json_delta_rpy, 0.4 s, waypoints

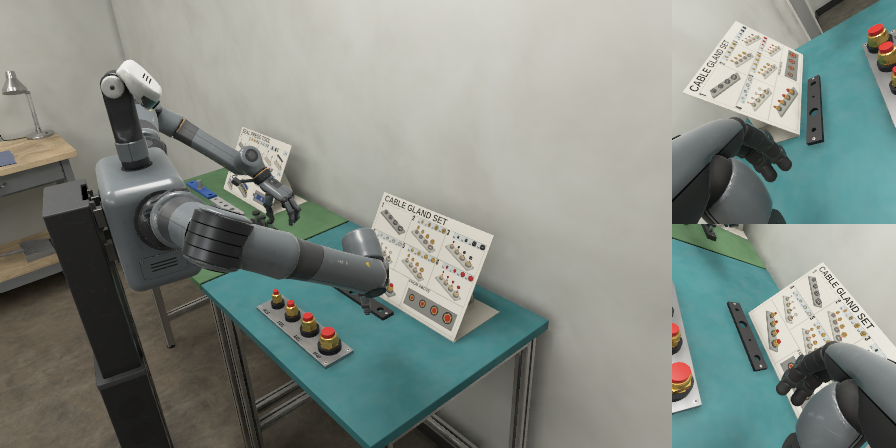R 457 -304 229, 0 0 -100, 64 76 0, 60, tips 16 9 124, 27 84 125, 6 85 125, -13 40 67. L 452 294 191, 1 0 -100, -64 77 0, 60, tips 17 -8 124, 27 -85 125, 6 -85 124, -13 -40 66. Base. Camera -4 -1247 959, 34 82 -45, 90 -43 -9

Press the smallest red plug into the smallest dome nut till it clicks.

{"right": {"position": {"x": -0.2, "y": -0.3, "z": 4.0}, "rotation": {"roll": 0.1, "pitch": 0.4, "yaw": 0.0}, "grip": 0.63, "thumb": {"thumb_x": 0.1, "thumb_y": 0.0, "thumb_z": 0.0}, "index": {"index_x": -0.3, "index_y": 0.1, "index_z": 0.0}, "middle": {"middle_x": 0.0, "middle_y": -0.4, "middle_z": 0.0}, "ring": {"ring_x": -0.2, "ring_y": 0.0, "ring_z": -0.3}}, "left": {"position": {"x": -0.6, "y": 0.0, "z": 2.8}, "rotation": {"roll": -0.1, "pitch": 0.2, "yaw": -0.1}, "thumb": {"thumb_x": 0.1, "thumb_y": 0.0, "thumb_z": 0.0}, "index": {"index_x": -0.1, "index_y": -0.6, "index_z": 0.0}, "middle": {"middle_x": 0.0, "middle_y": -0.2, "middle_z": 0.0}, "ring": {"ring_x": -0.1, "ring_y": 0.1, "ring_z": -0.1}}}
